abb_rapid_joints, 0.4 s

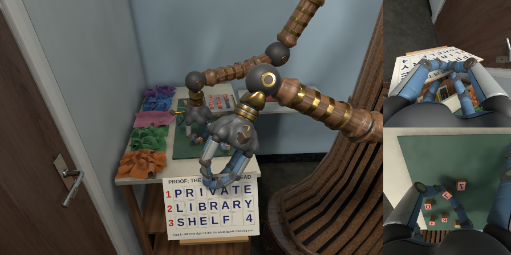R joints 15 22 -47 77 16 -92 163, 643 -65 823, 0 0 -100, -68 -73 0, 28, tips 0 -24 179, 146 0 157, 0 24 179, -146 0 158. L joints -49 -11 49 125 -19 -88 -141, 588 403 1028, 48 43 -76, 58 49 65, 4, tips 0 12 175, 11 0 175, 0 -12 176, -11 -1 176. Torso joints 557. Base. Camera 575 835 1484, 9 -83 -55, -100 -6 -8
T_ROB_R: MoveAbsJ [15.3,22.1,-47.0,77.1,15.6,-92.3,162.9], vmax, fine, tool0;
T_ROB_R: g_MoveTo 28.3;
T_ROB_R: Set_thumb [0.0,-23.8,178.8];
T_ROB_R: Set_index [145.7,0.0,157.5];
T_ROB_R: Set_middle [0.0,24.1,179.1];
T_ROB_R: Set_ring [-146.1,0.0,157.6];
T_ROB_L: MoveAbsJ [-49.0,-11.2,48.9,125.3,-18.9,-87.8,-140.9], vmax, fine, tool0;
T_ROB_L: g_MoveTo 3.9;
T_ROB_L: Set_thumb [0.0,11.7,175.5];
T_ROB_L: Set_index [11.0,0.0,175.4];
T_ROB_L: Set_middle [-0.3,-11.8,175.6];
T_ROB_L: Set_ring [-10.9,-0.7,175.6];
Set_torso [556.7];
Set_base [0.0,0.0,0.0];

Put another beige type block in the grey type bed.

T_ROB_R: MoveAbsJ [15.4,22.0,-47.0,77.2,15.5,-92.3,162.9], vmax, fine, tool0;
T_ROB_R: g_MoveTo 17.1;
T_ROB_R: Set_thumb [0.0,-18.8,178.8];
T_ROB_R: Set_index [146.2,0.0,156.9];
T_ROB_R: Set_middle [0.0,18.1,179.1];
T_ROB_R: Set_ring [-146.0,0.0,157.7];
T_ROB_L: MoveAbsJ [-49.1,-11.2,48.9,125.3,-19.1,-87.8,-140.9], vmax, fine, tool0;
T_ROB_L: g_MoveTo 0.0;
T_ROB_L: Set_thumb [-5.0,-9.2,159.7];
T_ROB_L: Set_index [-23.9,-18.9,144.4];
T_ROB_L: Set_middle [16.7,26.2,140.7];
T_ROB_L: Set_ring [22.1,14.3,147.6];
Set_base [0.1,-0.2,0.0];
